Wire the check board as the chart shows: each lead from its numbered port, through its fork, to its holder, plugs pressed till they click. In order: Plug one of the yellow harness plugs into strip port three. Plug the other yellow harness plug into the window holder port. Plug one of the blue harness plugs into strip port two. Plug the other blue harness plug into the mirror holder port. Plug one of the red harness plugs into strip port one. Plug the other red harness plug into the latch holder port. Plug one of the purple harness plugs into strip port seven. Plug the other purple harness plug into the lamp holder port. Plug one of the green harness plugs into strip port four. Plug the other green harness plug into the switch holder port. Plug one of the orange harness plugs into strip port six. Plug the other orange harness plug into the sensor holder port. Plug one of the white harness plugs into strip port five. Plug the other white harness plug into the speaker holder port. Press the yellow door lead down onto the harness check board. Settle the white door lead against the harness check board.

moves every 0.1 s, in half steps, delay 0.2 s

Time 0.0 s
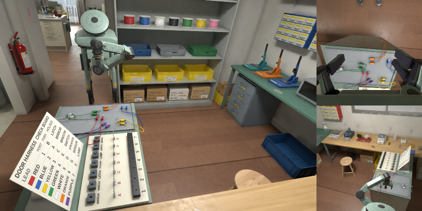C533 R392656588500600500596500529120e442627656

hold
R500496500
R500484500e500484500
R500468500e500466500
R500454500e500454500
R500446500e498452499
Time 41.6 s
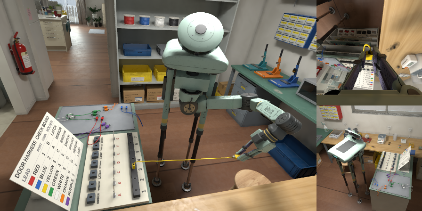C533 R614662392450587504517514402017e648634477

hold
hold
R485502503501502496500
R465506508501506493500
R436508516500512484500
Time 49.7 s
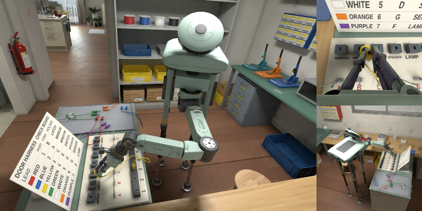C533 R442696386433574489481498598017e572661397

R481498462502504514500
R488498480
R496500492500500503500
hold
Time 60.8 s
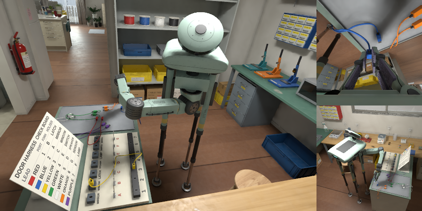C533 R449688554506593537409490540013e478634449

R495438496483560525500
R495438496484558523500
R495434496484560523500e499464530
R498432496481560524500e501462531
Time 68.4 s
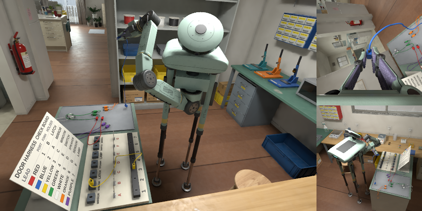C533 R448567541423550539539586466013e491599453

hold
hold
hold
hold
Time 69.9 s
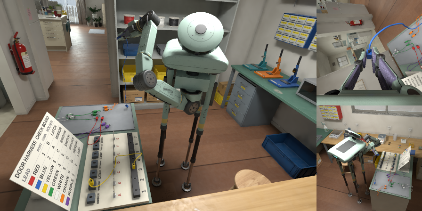C533 R446567540423550539539586467013e491601451

R466526443508494496500e494540462
R476532437508494496500e497546459
R485538435507494495500e502548453
R496540431508494493500e507550449
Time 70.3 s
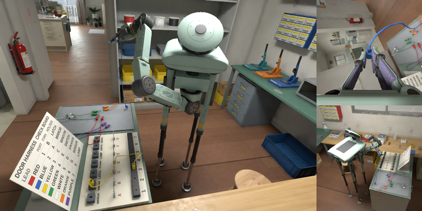C533 R438572529423550539543586473013e490609443

R511552419511492493500e514564437
R520564407512492492500e524576427
R528570400510492490500e534580425
R535574398510492487500e553572420
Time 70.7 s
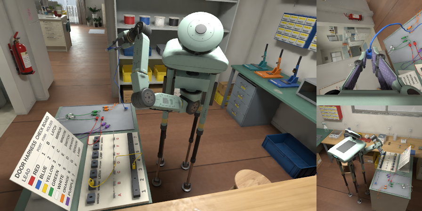C533 R438582513423551539547586481013e493623430

R537576399508494483500e570564418
R538578397508494481500e569568429
R537578399506494479500e579560435
R538580400506496477500e586560440
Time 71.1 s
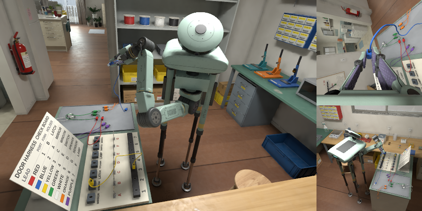C533 R445598492425555538555583490013e505638414

R540578401504496475500e593548446
R539580399505496474500e594550455
R539580403505496471500e599536461
R540582401505496471500e602534468
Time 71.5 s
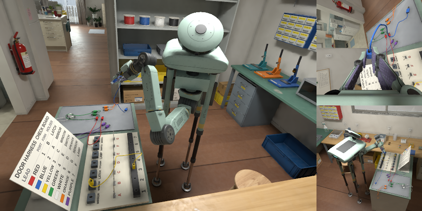C533 R453614471433564538568573495013e524650402

R541580400505496471500e601526475
R539578403507496472500e598518483
R539580403508496471500e590514490
R540578401507496472500e592504494
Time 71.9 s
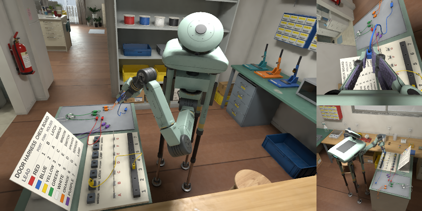C533 R461632450447574540581558501013e546657396

R540578401507494472500e587498497
R541578403508494473500e577486500
R540578404510494472500e567480502
R540580401510492472500e556472503
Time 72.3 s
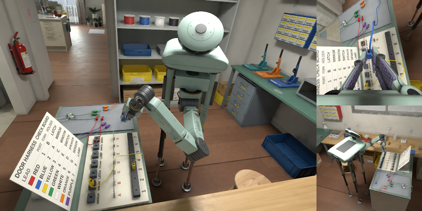C533 R470648429461581544591541507013e564658396

R539578403510492475500e540474504
R539580403510492475500e535472505
R539582406510492475500e522468502
R537588412510492475500e507476501
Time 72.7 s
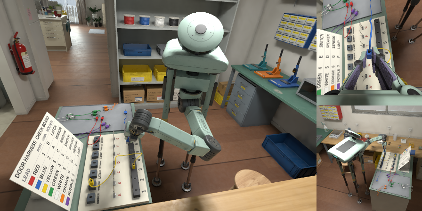C533 R478665408474583549597521514013e573653396

R530590424509494479500e491498498
R522584441507494485500e487506497
R515570461503496490500e496498499
R510548477501498493500e497498500
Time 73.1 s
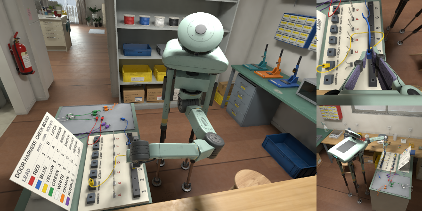C533 R485684391486582555598504520013e573651396

R506522489e496502499
R500508497e500498497
hold
hold
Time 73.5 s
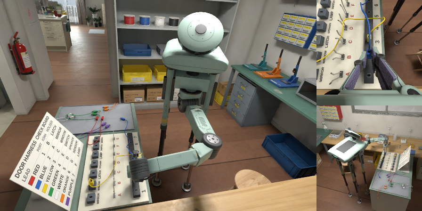C533 R487692386488582556598499521013e572651396

hold
hold
R500502497508500503500
R500506497518498506500
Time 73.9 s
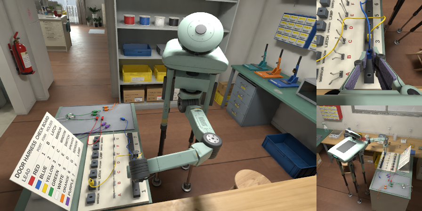C533 R487692386488582556598500521013e572650396

R501512496531498509500
R502516494538498510500
R501516496537500509500e476532501
R501516496529500508500e482512501
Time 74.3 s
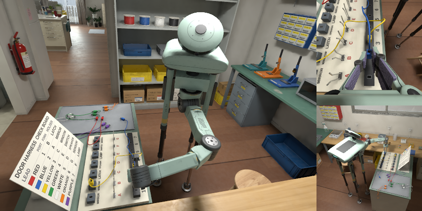C533 R487694386484571568597501522013e569658396

R500514497516500505500
R501516498506500502500
R500518500
R500518500
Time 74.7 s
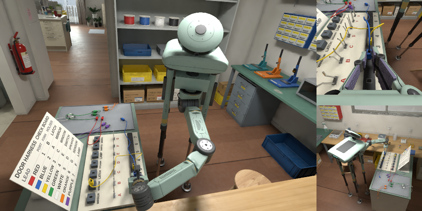C533 R487697385480557580597502523013e566660396

hold
hold
hold
R499512502
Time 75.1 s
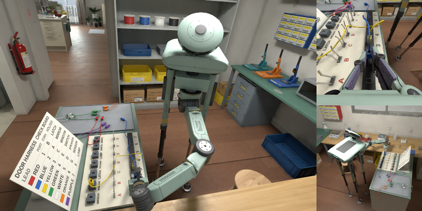C533 R487700385481557580597501523013e566662396

R499518502
R499522502
R499526502
hold
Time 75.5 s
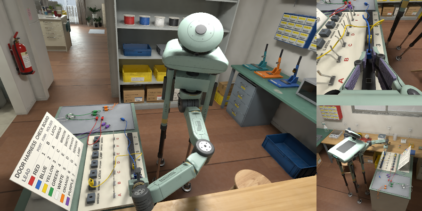C533 R487700385480556580597502523013e566662396

hold
R499508502
R497500500497500498514
hold
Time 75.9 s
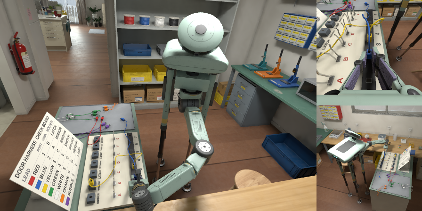C533 R487701385480556580597502523013e566663396

R499498502
hold
hold
hold
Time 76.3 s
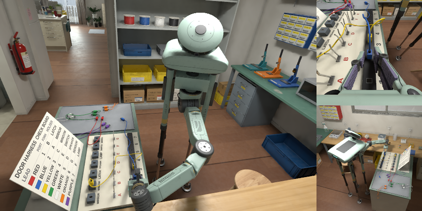C533 R487701385481557580597501523027e566662396

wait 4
R502486491
R504466482
R504436482
R501414496500498500503
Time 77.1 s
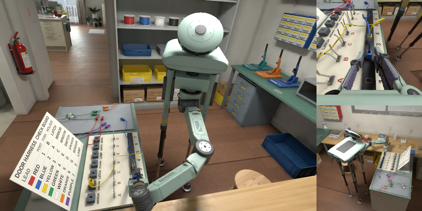C533 R487699384481557580597501523027e565660396

R492406529496494499500
R483412563490488497504e557452505
R475442593478484493500e573446512
R469474610464480487500
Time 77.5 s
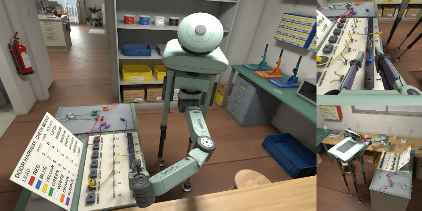C533 R486682386479559578597501526031e571652396

R467500619455480482500
R466508621449482480500
R466514621451482479500
R468516618453482478500
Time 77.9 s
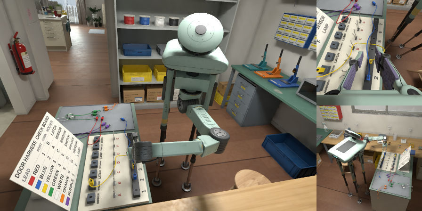C533 R480677409477580555592500538032e581636399

R468516618462482480500e434418509
R468514625470482484500e413462497
R467512622480482487500e402492491
R468512618489480491500e403502494
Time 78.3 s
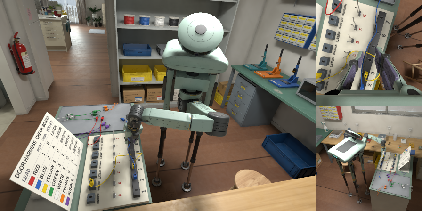C533 R473680435486596524587500550032e568619401

R466510621498480499500e408494504
R466510624506482505500e416510503
R467510622516482512500e430532498
R464512622521482519500e440534498
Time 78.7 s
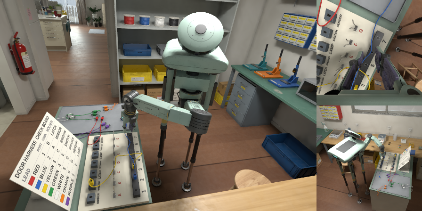C533 R467682460487598516579500561032e547619401

R464510619524482524500
R464510622527482527500
R465516625527480527500
R465526618524482524500e422512525
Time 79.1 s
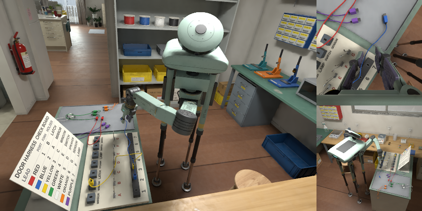C533 R459685486472592526570501571032e534623403

R471538602518484519500e415524527
R477550584510488513500
R484548559505492507500
R490536533502494501500
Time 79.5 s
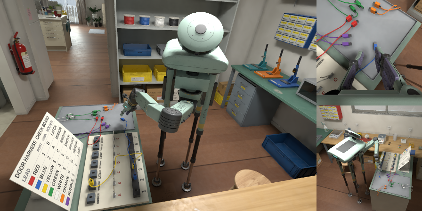C533 R453691510455582534561500579032e516627409

R494520511
R498510503
hold
hold
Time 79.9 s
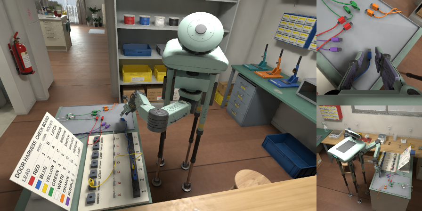C533 R451698516452581534558500581032e510630412

R501516498498500499500
R503532500497498495500
R502540501497498495500
R502540501498500496500
